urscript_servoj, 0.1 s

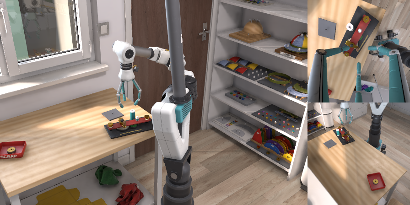R joints 91 65 -62 122 -81 110 100, 395 -245 967, 0 0 -100, -74 67 0, 70, tips 0 -42 200, 36 21 199, -36 21 200. Torso joints 254. Base. Camera -378 1152 1854, 35 -80 -49, -91 -41 1
servoj([1.5834, 1.1427, -1.0885, 2.1343, -1.4078, 1.9151, 1.7451])
rq_move(153)
set_thumb([0.000, -0.042, 0.200])
set_index([0.036, 0.021, 0.199])
set_middle([-0.036, 0.021, 0.200])
set_torso([0.254])
set_base([0.000, 0.000, 0.0000])

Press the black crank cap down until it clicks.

halt
